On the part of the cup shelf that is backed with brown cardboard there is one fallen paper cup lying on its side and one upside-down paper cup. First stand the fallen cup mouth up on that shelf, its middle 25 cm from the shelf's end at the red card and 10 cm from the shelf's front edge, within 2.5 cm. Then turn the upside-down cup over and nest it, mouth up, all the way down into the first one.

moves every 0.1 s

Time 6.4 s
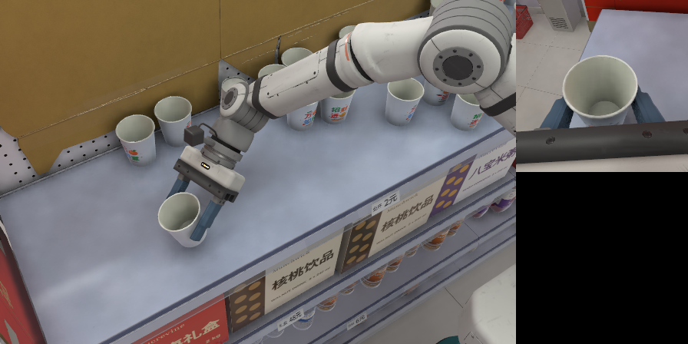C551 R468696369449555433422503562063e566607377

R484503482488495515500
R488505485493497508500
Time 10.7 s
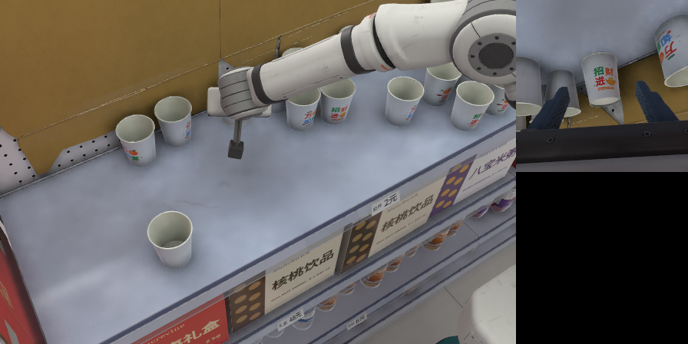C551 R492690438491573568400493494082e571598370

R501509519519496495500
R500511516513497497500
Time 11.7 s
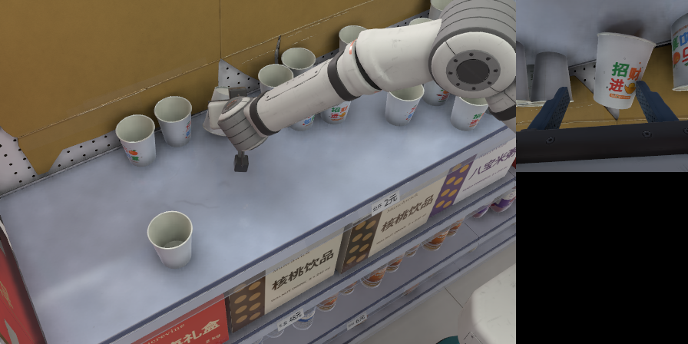C551 R491693443489557581401500486082e567602370

R491500480500486500500
R491503480500484500500
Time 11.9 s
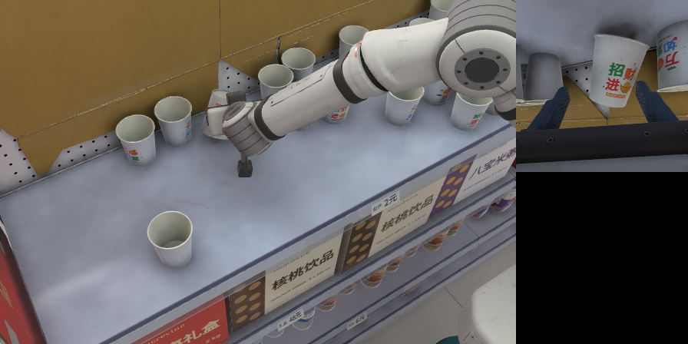C551 R489693439481557580403500476082e568600368

R493504483500488500500
R495502487499492500500
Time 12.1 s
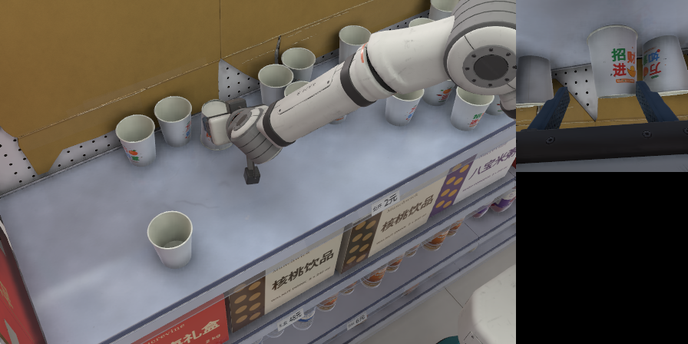C551 R488694435473557578406500467082e569598367

R497501492
R500500497500499500500
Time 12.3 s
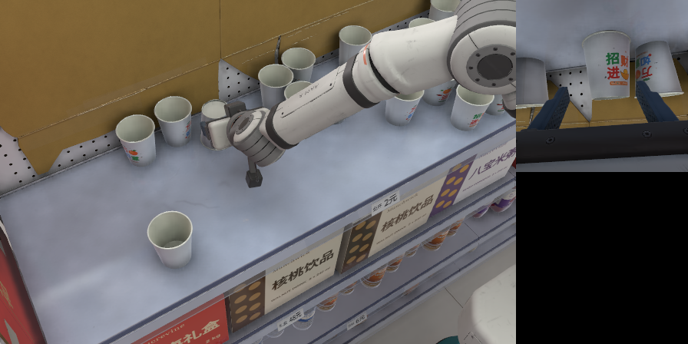C551 R487694433470558576407500464082e569598366

hold
hold
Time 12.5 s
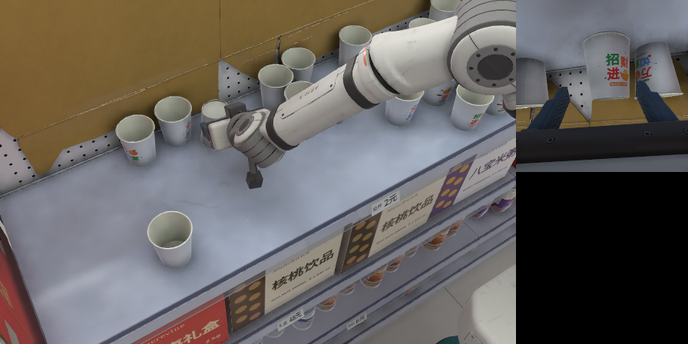C551 R487694433470557576407500464082e569598366

R496506505500495500500
R492512510500489500500
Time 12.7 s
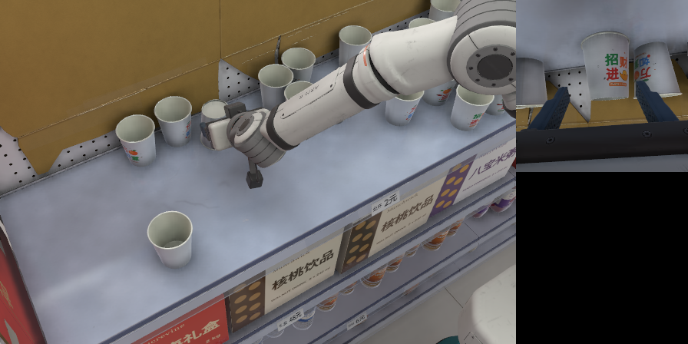C551 R486695433468557576408500461082e569598367

R490517513500484500500
R489518513500481501500
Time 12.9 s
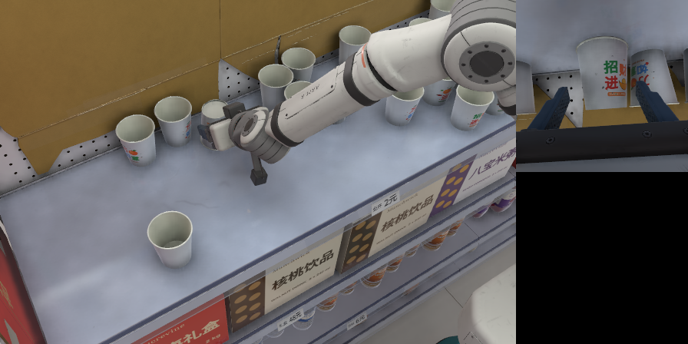C551 R484698436460557571413500451082e569600370

R490519512499483500500
R491519511499488500500
